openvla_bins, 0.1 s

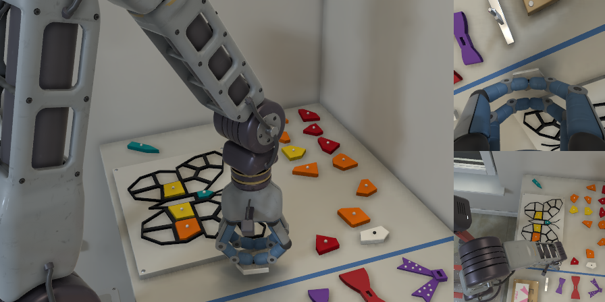R 44 171 926, 5 85 52, -100 0 9, 0, tips 18 -9 130, 18 8 130, -18 6 130, -18 -6 130. Base. Camera 1468, -5 -85 -52

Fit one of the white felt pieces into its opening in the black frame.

130 122 135 130 155 143 0 128 128 128 128 128 128 128 128 128 128 128 128 128 128 128
